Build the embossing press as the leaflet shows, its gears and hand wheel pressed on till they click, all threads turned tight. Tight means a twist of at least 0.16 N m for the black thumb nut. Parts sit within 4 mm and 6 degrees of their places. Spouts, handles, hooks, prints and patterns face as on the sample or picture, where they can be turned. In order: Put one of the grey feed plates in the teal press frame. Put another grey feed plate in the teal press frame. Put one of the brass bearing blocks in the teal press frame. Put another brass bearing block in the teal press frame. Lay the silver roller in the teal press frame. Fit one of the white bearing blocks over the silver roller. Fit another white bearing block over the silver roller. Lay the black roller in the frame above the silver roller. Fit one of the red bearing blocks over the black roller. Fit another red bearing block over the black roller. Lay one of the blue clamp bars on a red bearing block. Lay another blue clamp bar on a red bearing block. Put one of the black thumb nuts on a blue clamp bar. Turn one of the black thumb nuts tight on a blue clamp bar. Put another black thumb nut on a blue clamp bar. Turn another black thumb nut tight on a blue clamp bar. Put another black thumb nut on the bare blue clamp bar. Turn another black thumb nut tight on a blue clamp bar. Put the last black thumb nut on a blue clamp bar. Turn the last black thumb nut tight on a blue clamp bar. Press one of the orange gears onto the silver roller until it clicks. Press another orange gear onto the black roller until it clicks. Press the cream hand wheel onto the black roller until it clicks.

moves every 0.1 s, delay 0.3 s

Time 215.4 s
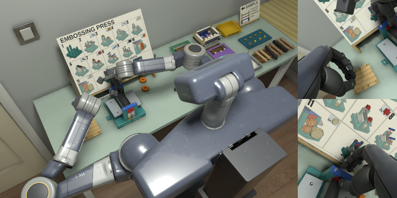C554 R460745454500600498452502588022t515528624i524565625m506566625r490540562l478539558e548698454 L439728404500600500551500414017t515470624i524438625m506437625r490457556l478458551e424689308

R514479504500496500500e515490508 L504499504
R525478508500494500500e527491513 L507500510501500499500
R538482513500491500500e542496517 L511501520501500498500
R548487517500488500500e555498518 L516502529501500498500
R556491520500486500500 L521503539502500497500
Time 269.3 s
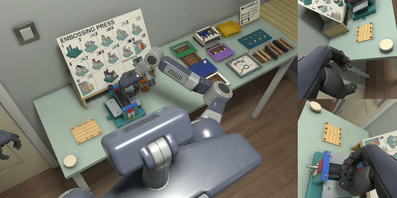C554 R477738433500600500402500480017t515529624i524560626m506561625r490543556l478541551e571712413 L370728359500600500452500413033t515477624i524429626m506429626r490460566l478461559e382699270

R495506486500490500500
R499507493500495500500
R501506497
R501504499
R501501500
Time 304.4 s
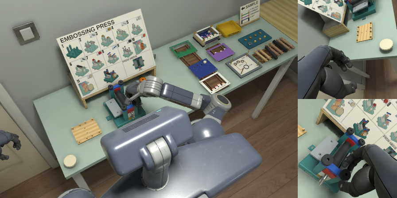C554 R484743427501600499430501572030t515524625i524569626m506569625r490540566l479539559e572725407 L369728359500600500452500413033t515477624i524429626m506429626r490460566l478461559e382699270

R500499500500448501500
R500499497499446501500i501498499
R501499493499444500500e472483520
R502499490499443500500i504495499e467477522
R504499487499442499500e459478521
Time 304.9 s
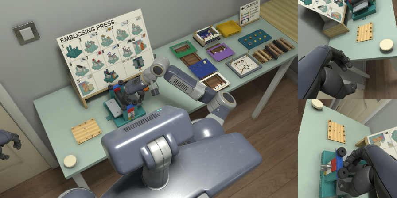C554 R484743429501600501401501484031t515524625i521572626m506569625r490540566l479539559e576721407 L370728360500600500452500413033t515477624i524429626m506429626r490460566l478461559e382699270

R508499485498455498500i507495499
R507499492500479499500
Ri500501500m500502500
Rm500501500
R499501502i499502501
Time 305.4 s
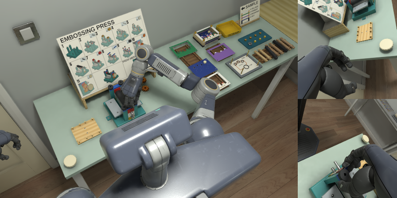C554 R484742427499600500450500413029t515524625i525567625m506568625r490540566l479539559e559712417 L370728359500600500451500413033t515477624i524429626m506429626r490460566l478461559e382699270

hold
R501499498500500500500t500507499i500496500m500495500
R502499499i500495500
Rt500503500i500495500m500495500
R501500499500501500500t501500500i500495500m500495500
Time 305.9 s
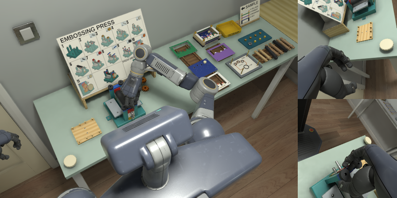C554 R484743427500600500452500412030t515525625i524569626m506569625r490540566l479539559e557711418 L370728360500600500452500413033t515477624i524429626m506429626r490460566l478461559e382699270

R500500499500503500500t500499500i500495500m500495500
R501499499500510500500i500494500m500498500
R502499499500519500500t500504499i499499499
R502500500500531500500t502518495i498494497m500493496r500500499l500500499e527510489
R501500500500542500500t504531489i497488495m499486493r500500497l500500497
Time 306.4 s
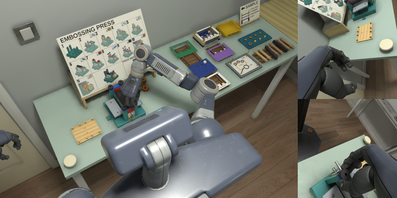C554 R484743427501600500448500414021t515526625i524562626m506562626r490540566l479539559e558712417 L370728359500600500452500413033t515477624i524429626m506429626r490460566l478461559e382699270

R501499499500546500500t506536484i497483493m499482491
R500499499501547501500t508535485r500500497l501500497e530509483
R500499499501547500500i497483493m499481491r500500497
R500499499500545500500l501501498
R500499500499539501500r500500497l500500498
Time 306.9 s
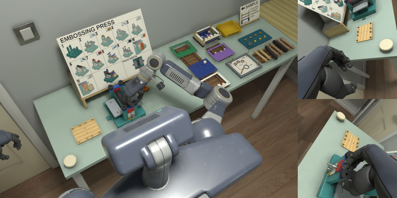C554 R484743427501600500405501467016t512530624i523560625m506562625r490540563l479539557e571718411 L370728359500600500452500413033t515477624i524429626m506429626r490460566l478461559e382699270

R500499500500530501500e505498498
R500499500500517500500t514534485r500501497l500500498
R501499501500506500500
hold
Rt516535485r499501499l500501499
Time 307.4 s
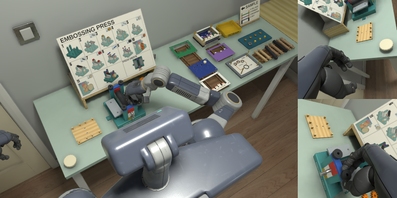C554 R484743427500600500406500535015t507531623i523559624m503562625r490540559l479539553e580719406 L370728359500600500452500413033t515477624i524429626m506429626r490460566l478461559e382699270

R501499501500502500500
R501499501500510500500t517535485r500501499l500501499
R500499501500518500500
R500499501500523499500
R501499501500523500500r499501499l500501500
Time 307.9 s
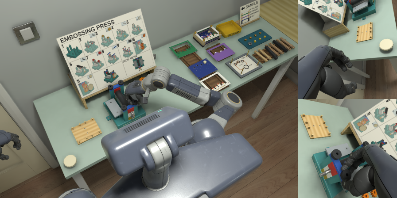C554 R484743427500600500408500539015t509530624i523559624m503562625r490542557l478541552e581719406 L370728359500600500452500413033t515477624i524429626m506429626r490460566l478461559e382699270

R501499501500515500500e495496505
hold
hold
Rt513534485i498486494
Rt507517495i499493498m501491496
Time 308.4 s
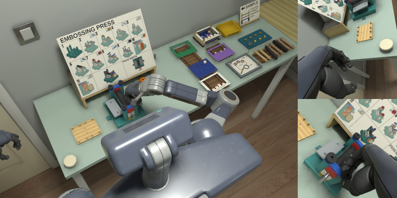C554 R483743427500600500425500566015t511530624i523558624m503562625r489543556l478542551e578718408 L370728359500600500452500413033t515477624i524429626m506429626r490460566l478461559e382699270

Rt500499500i499500500m500500501
Rt500498500i499502500m500501500
Rt501498500i499503500m499502500
Rt501498500i500504500m499504500
Rt502493500i500509500m500508500r500499502l500499502
Rt503495500i500510500m502506499r500499504l500499503
Rt503497500i500506500m503503499r501497505l501498505
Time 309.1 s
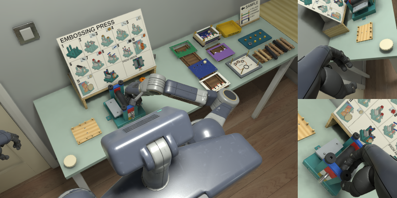C554 R483743427500600500425500566021t510527624i523561625m503564626r489543556l478542551e578717408 L370728359500600500452500413033t515477624i524429626m506429626r490460566l478461559e382699270

Rt502501500i501502501r500499506l501499503
Rr500500504
Rt501501500r500501503l500500502
Rr500500502
R501499500r500500502
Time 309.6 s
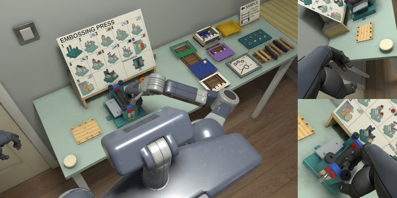C554 R483743427500600500425500567034t514522624i523571625m505571625r490540562l478540556e578717408 L370728359500600500452500413033t515477624i524429626m506429626r490460566l478461559e382699270

R501498500l500500501
R501494499500499500500r500500501
R500490498500498500500l501500501
R498488497500494500500
R496487497500488500500
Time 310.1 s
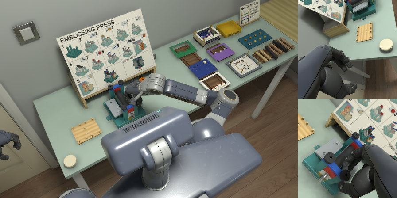C554 R483742427500600500425500566033t515523624i524570626m506571625r490541566l478540558e578717408 L370728359500600500452500413033t515477624i524429626m506429626r490460566l478461559e382699270

R494488495500482500500l500499501
R491490494500477500500
R490492493500473500500
R490494493500471501500e491496505
R489495493500470501500
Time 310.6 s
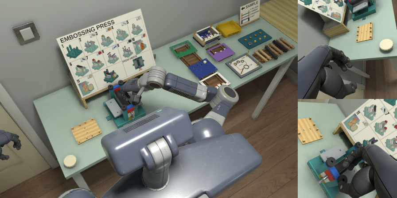C554 R481736425501600500412501548033t515523624i524570626m506571625r490541566l479539559e577714410 L370728359500600500452500413033t515477624i524429626m506429626r490460566l478461559e382699270

R490495493500471500500
R491498493500474500500
R492503494500477501500
R494507495500483500500
R497509497500489500500
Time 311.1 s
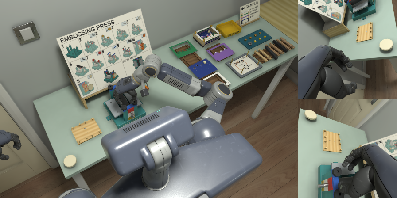C554 R475733422500600500400500496033t515523624i524570626m506571625r490541566l478539560e571713413 L370728359500600500452500413033t515477624i524429626m506429626r490460566l478461559e382699270

R499509498500494500500
R501508499
R501505500
hold
hold
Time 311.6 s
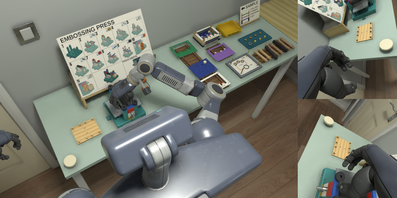C554 R472737420500600500404500472033t515523624i524570626m506571625r490541566l478539560e565715414 L370728359500600500452500413033t515477624i524429626m506429626r490460566l478461559e382699270

Ri500499500
R501501499t501503500i499497500m501499500
R501504499t501508499i499495499m500497499r500500498l501500498
R501507499t500502500i500499500m500499500r500499500l501500500e503503498
R501508499500500501500t500498500i500502500e503503498
R502507500r500500501l500500501
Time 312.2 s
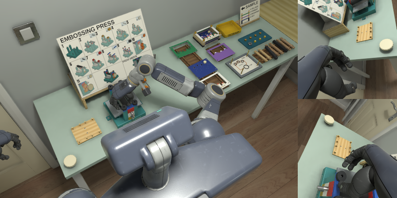C554 R472739420501600500404500472030t515524624i524568626m506570625r490540566l478539560e565716414 L370728359500600500452500413033t515477624i524429626m506429626r490460566l478461559e382699270

R502505500
hold
hold
R501500499
hold
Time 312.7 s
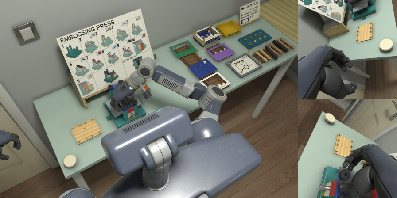C554 R472743420500600500404500472030t515524624i523569625m506569625r490540566l479539560e566718413 L370728359500600500452500413033t515477624i524429626m506429626r490460566l478461559e382699270

Rt500504500i500496500m500497500
Ri500495500m500496500
Rt500504500i500495500m500496500
Rt500503500i500495500m500496500
R500499499500502500500t500498500i500495500m500496500
R500499499500508500500i500497500m500496500
R501500499500515500500t500499500i500500499m500495500
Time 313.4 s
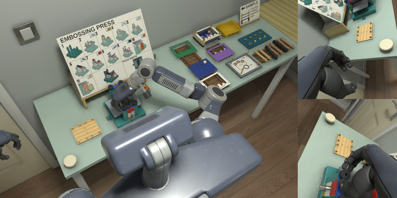C554 R472743420500600500404500472023t515527624i523564625m506565625r490540566l479539560e566718413 L370728359500600500452500413033t515477624i524429626m506429626r490460566l478461559e382699270

R502500499500525500500t500502500i500498499m501500500
R502500499501534500500t501514497i499492498m500495497r500500498l500500499
R501500499501538500500t502524493i498488497m499490495r500500497l501500497e506496499
R501499499500538500500t503523493i498488496m499488495r500500497
R500499500500533500500t505523492m499487494r500500497l501501497
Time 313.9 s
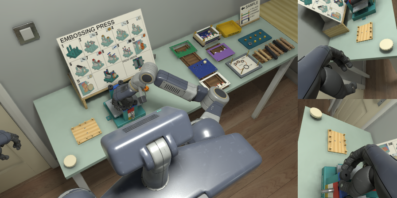C554 R472743420500600500400500502021t515526624i524561625m507563626r490540566l479539560e569719411 L370728359500600500452500412033t515477624i524429626m506429626r490460566l478461559e382699270

R500499501500526501500t507524491i498489495m499485493r500500497
R501499502500515501500t509528489i498489495m499483492r500500497l500500498
Rt509531487i498488495m499482491r500500497l500500498
Rt510533486i497488495m499481491l500500498
Rr500501497l500501498
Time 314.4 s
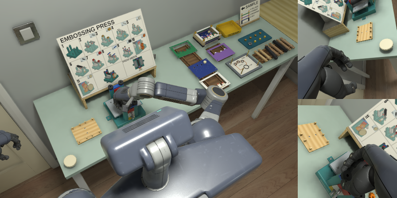C554 R471743419499600500418499557015t511529624i523556624m506563625r490540561l479540555e568718412 L370728359500600500452500413033t515477624i524429626m506429626r490460566l478461559e382699270

R502499501500502500500l500501498
R502499502500508500500
R502499503500514499500t511532486i498487494r500501499l500501499e491494506
R503499503500520499500
R504499503500523500500
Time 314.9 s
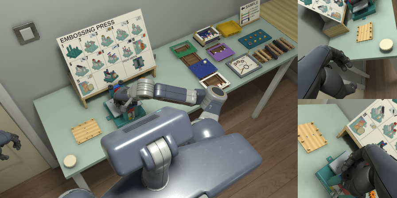C554 R471743419499600500420499560015t511530623i523557624m505563625r490541557l478541552e567718412 L370728359500600500452500413033t515477624i524429626m506429626r490460566l478461559e382699270

R503499503500515500500r499501499
hold
R504499503500502500500
Rt513532485i497487494m500480490r500501499
Rt510525491i497490496m500485493
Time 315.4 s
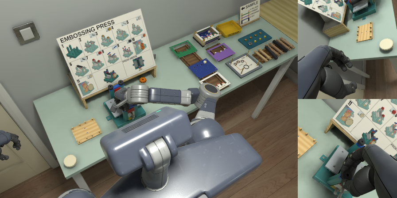C554 R471743420500600500440499580015t510530623i524556624m505563625r490542556l478541551e561717415 L369728359500600500452500412033t515477624i524429626m506429626r490460566l478461559e382699270

Rt504509498i499497499m500495498r500501500
Rt500499500i500501500m500501500r500499500
Rt500498500i500502500m500502500
R503499502t501497500i500503500m500503500
Rt501497500i499503500m500504500
Rt502489500i500514500m500511500r500498503l500499501
Rt503487501i500521500m501512500r500499506l501498505
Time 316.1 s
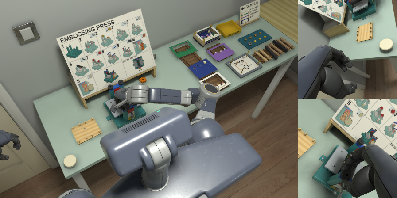C554 R471743420499600501441499581019t510528624i525559625m505565626r490542556l478542551e561717415 L370728359500600500452500413033t515477624i524429626m506429626r490460566l478461559e382699270

Rt503491501i499517500l500499504
Ri499506500r500500503
Rt502499500r500500502l500500502
Rt501500500r500500502
Rr500500502
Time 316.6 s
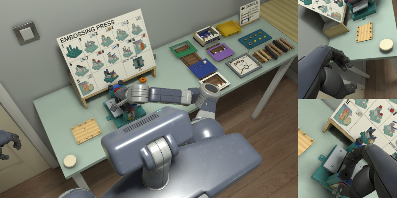C554 R472743421500600500441499581049t513515624i524580625m506578626r490540561l478540555e561717415 L370728359500600500452500413033t515477624i524429626m506429626r490460566l478461559e382699270

Rr500500502l500500502
Rr500500502
R501498499r500500502
R502496500l501500501
R503491503500502500500
R505486508500505500500l501499501
R509482518500511500500
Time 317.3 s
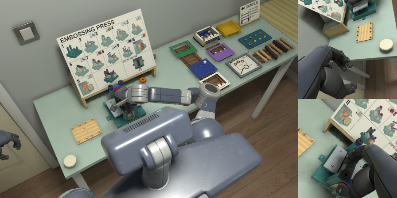C554 R472742420500600500441500581050t515514624i524580625m506579626r490540566l478540559e561717415 L370728359500600500452500413033t515477624i524429626m506429626r490460566l478461559e382699270

R514480528500518501500e500487504
R520482539500524502500e503486503
R524486547500529502500e504490502
R526494550500531502500e501495501
R526502550501532502500e499497501
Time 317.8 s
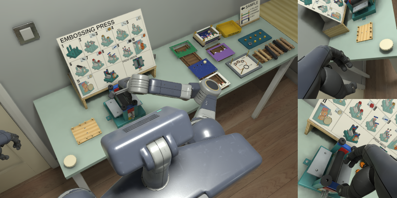C554 R476734431499600500460499592050t515514624i524580625m506579626r490540566l479539560e560712417 L370728359500600500452500413033t515477624i524429626m506429626r490460566l478461559e382699270

R524515545502532502500e496504500
R520527540502532502500e491509500
R516539534502532501500e485515499
R513547529502532501500e481519498
R510550524502528501500e479519497
